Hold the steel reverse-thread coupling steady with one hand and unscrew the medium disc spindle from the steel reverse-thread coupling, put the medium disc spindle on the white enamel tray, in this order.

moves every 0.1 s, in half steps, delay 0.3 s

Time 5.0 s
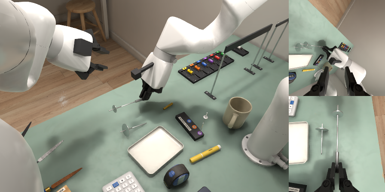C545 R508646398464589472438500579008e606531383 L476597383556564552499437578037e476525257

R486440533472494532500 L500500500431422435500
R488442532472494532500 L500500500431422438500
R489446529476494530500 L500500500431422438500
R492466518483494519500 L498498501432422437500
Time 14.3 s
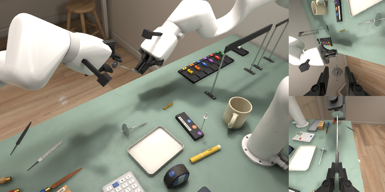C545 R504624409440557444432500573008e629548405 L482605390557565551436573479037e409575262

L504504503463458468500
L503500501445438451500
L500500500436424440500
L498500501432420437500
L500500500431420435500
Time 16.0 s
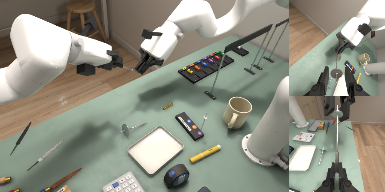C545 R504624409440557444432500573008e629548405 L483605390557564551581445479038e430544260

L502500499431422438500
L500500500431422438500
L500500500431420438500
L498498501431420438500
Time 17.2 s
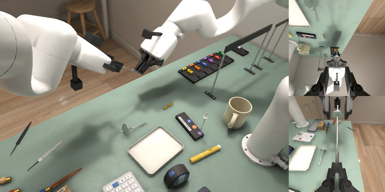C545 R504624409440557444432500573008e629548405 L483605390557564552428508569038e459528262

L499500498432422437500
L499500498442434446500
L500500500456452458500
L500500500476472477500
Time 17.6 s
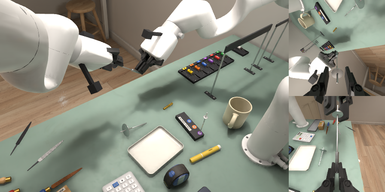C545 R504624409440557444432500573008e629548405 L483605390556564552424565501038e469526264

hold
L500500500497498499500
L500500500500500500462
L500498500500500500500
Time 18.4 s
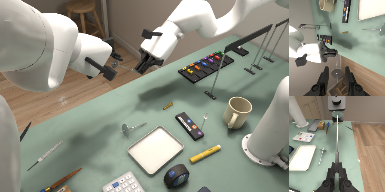C545 R504624409440557444432500573008e629548405 L483605390556564552448576462035e470526264

hold
hold
L500500500501502502500
L500500500510514510500
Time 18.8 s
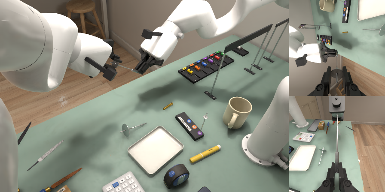C545 R504624409440557444432500573008e629548405 L483605390556564552448576462025e470526264

L500500500525530525500e493500499
L500500500543550540500e486502499
L500500500557566553500e480502497
L500502500566576559500e477502497
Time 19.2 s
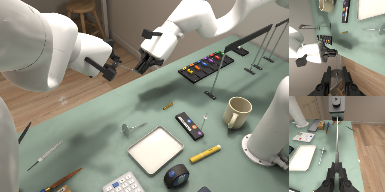C545 R504624409440557444432500573008e629548405 L483605390557564551443576468025e470526264

L500500500570578564500
L500500500569578562500
L500500500569578562500
L500500500570580564500e448512493
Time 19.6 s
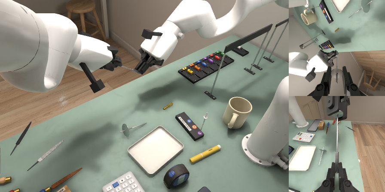C545 R504624409440557444432500573008e629548405 L483605390557565551418551526025e466527263

L500500500570578564500e440516490
L500500500568578563500e439520493
L500500500568578563500
L500500500569578562500
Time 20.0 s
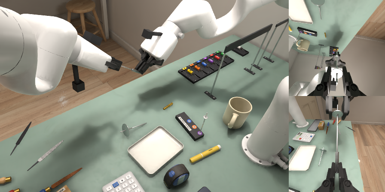C545 R504624409440557444432500573008e629548405 L483605390557564552432501573025e460528262

L502500499569580562500
L500500500569580562500
L502500499569580562500
L500502500569578562500
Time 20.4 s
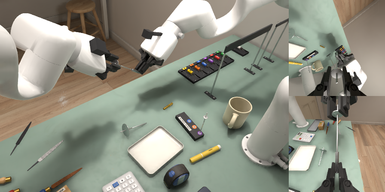C545 R504624409440557444432500573008e629548405 L483605390556565552487445583025e448532261

L500500500569578562500
L500500500569578562500
L500502500569580562500
L500502500569580562500
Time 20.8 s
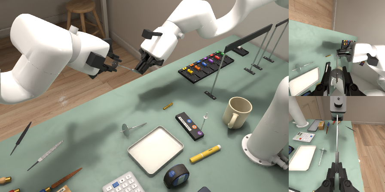C545 R504624409440557444432500573008e629548405 L483605390556565552557425532025e436539260

L500500500568578563500
L500500500568578563500
L500500500568578563500
L500500500569580562500e452554504
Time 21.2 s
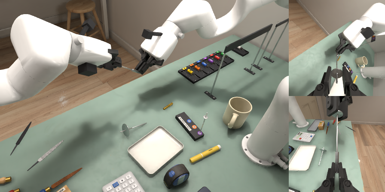C545 R504624409440557444432500573008e629548405 L483605390556564552583457464025e428546260

L501500502569580562500
L501500502569580562500
L500500500568580563500
L500500500568578563500
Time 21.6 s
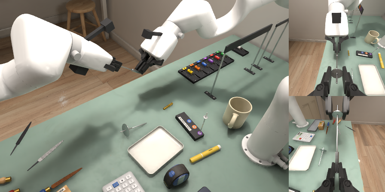C545 R504624409440557444432500573008e629548405 L483605390556564552556517419025e420555260

L500500500568578563500
L502500499568580563500
L500500500567578561500
L500500500553562548500
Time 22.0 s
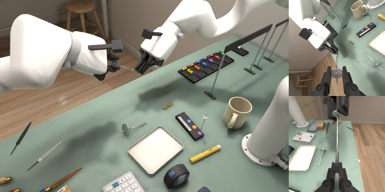C545 R504624409440557444432500573008e629548405 L483605390556565552502562421025e415562261

L497498499537542532500
L496496497519522517500
hold
hold
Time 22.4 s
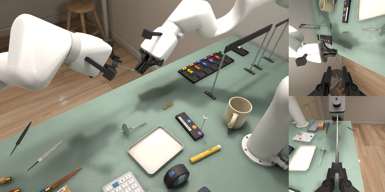C545 R504624409440557444432500573008e629548405 L483605390556564552441575471025e409574262

hold
L500498500500498500512
hold
L499498498500500500500
hold
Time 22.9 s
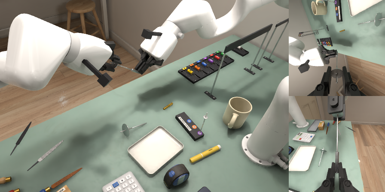C545 R504624409440557444432500573008e629548405 L483605390557564552436573479025e409575262

hold
hold
hold
hold
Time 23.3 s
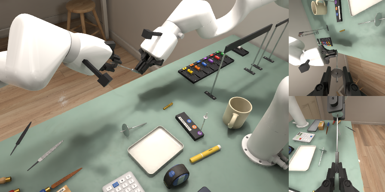C545 R504624409440557444432500573008e629548405 L482605390556564552436573479030e409574262

L501502502495496496500
L502504503487486489500
L502504503473470476500
L503502501454448459500
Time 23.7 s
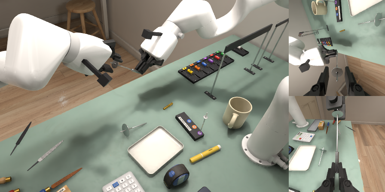C545 R504624409440557444432500573008e629548405 L483605389556564552436574479037e409574262

L502502499439430445500
L500500500433422439500
L498500501432422437500
L498500501432420437500
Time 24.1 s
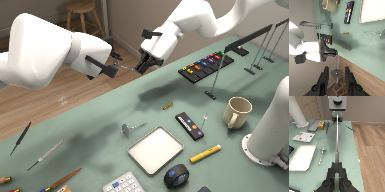C545 R504624409440557444432500573008e629548405 L483605390556565551467575442037e412568262

L500500500431420435500
L502500499431420435500
L498500501431420435500
L500500500430422436500
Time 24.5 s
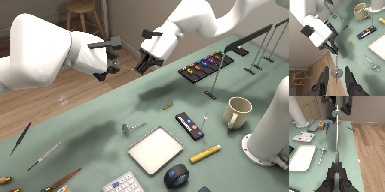C545 R504624409440557444432500573008e629548405 L483605390556565551533540414037e418557261

L502500499431422438500
L500500500431420438500
L502500499431420438500
L500500500432422437500
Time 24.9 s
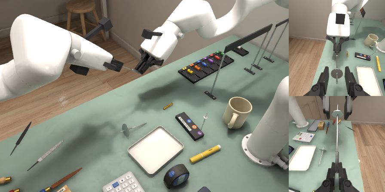C545 R504624409440557444432500573008e629548405 L483605390557564551578479441037e425548260

L500500500431422435500
L498500501432422437500
L500498500431420438500e545468502
L500498500431422438500e547470501
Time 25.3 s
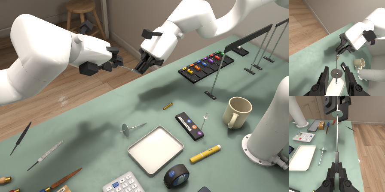C545 R504624409440557444432500573008e629548405 L483605390557564551573432505037e433541260

L500500500431422438500
L500500500430420436500
L502500499431422438500
L500500500432422437500
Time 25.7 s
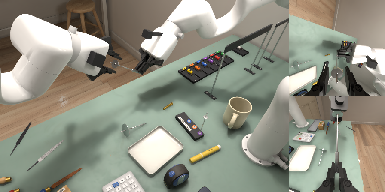C545 R504624409440557444432500573008e629548405 L483605390557564551530426560037e440537260

L500500500432422437500
L500500500430420436500e555482508
L500498500430420436500e555484508
L498500501430420436500e552486507
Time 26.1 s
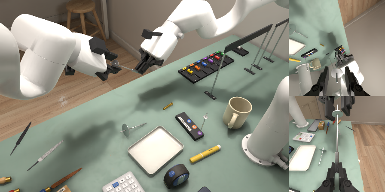C545 R504624409440557444432500573008e629548405 L483605390557564552457470585037e454530261

L500500500431422438500e551490508
L500500500432422437500e542492509
L500500500431422435500e533494506
L500500500431422435500e526496506
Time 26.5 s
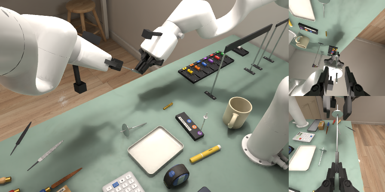C545 R504624409440557444432500573008e629548405 L483605390556564552421524556037e462528262

L500500500435428442500e518498504
L500500500449442455500
L500500500466460469500
L502500499484482484500
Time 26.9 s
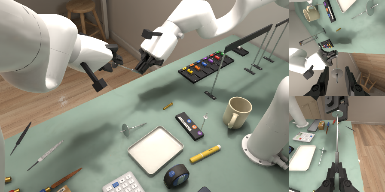C545 R504624409440557444432500573008e629548405 L483605390557564552429570492037e469527264

L499500498494494494500
L500500500
L500498500500500500462
L500500500
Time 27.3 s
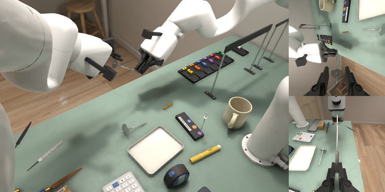C545 R504624409440557444432500573008e629548405 L483605390556564552448576462037e470526264

hold
hold
hold
hold
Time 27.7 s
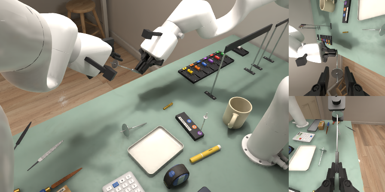C545 R504624409440557444432500573008e629548405 L483605390557564552448576462033e470526264

hold
hold
L500500500505506504500
L500500500519522517500
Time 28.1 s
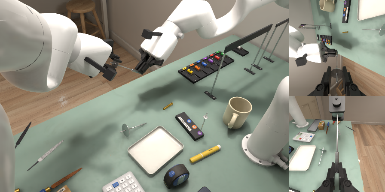C545 R504624409440557444432500573008e629548405 L483605390557564552448576462025e470526264

L500500500535540533500
L500500500553560548500e487502498
L500500500562570557500e482502496
L500500500567576561500e475504496
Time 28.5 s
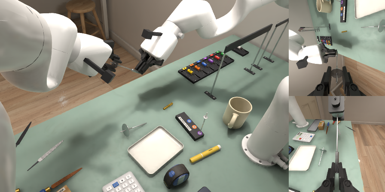C545 R504624409440557444432500573008e629548405 L483605390557564552440575473025e470526264

L500500500568578563500e469504494
L500500500570580564500e460506495
L500502500570580564500e453510494
L500500500569578562500e448512493
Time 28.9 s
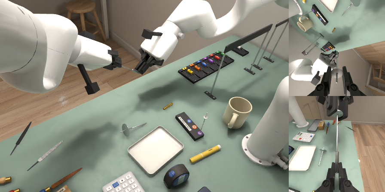C545 R504624409440557444432500573008e629548405 L483605390556565551418539541025e466527263

L500500500568578563500e443516493
L500500500570580564500e441518492
L500500500569578562500e441522494
L500500500569580562500e441524494
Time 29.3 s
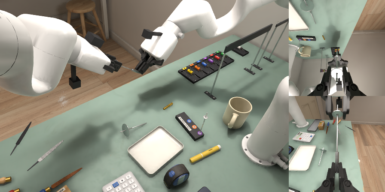C545 R504624409440557444432500573008e629548405 L483605390556564552442486580025e459528262

L502500499568578563500e444526495
L502500499569578562500
L502500499569578562500
L500500500569580562500
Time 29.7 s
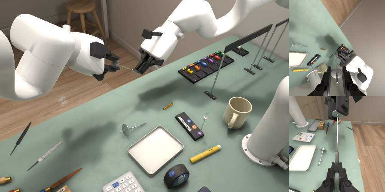C545 R504624409440557444432500573008e629548405 L483605390556565551513432572025e445534261

L500500500568580563500
L500502500569580562500
L500502500569578562500
L500502500569578562500
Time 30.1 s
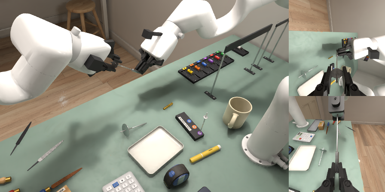C545 R504624409440557444432500573008e630548405 L483605390556565552563426523025e438538260

L500500500568578563500
L500500500568580563500
L500500500567580561500
L501500502568578560500
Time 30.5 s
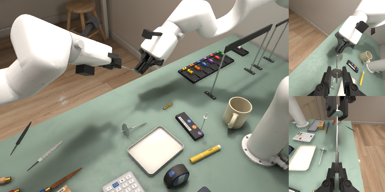C545 R504624409440557444432500573008e629548405 L483605390556565552582464456025e429544260

L501500502569580562500
L502500499568580560500
L500500500568580563500
L500500500568578563500
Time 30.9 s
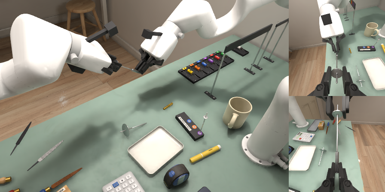C545 R504624409440557444432500573008e629548405 L483605390556564552542532415025e420554260

L501500502568578563500
L500502500568580563500
L500500500562572557500
L499498498547552542500
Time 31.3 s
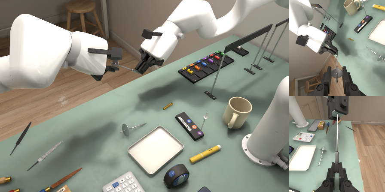C545 R504624409440557444432500573008e629548405 L483605390556564552485570430025e415562261

L496496497527530524500
L496496497510514510500
hold
hold
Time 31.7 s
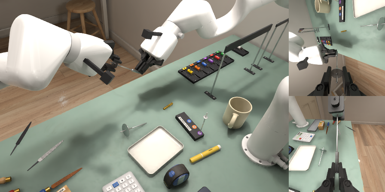C545 R504624409440557444432500573008e629548405 L483605390556564552439575474025e410572262

L502500499500500500500
hold
L493492492494492494500
L484482484487484489500
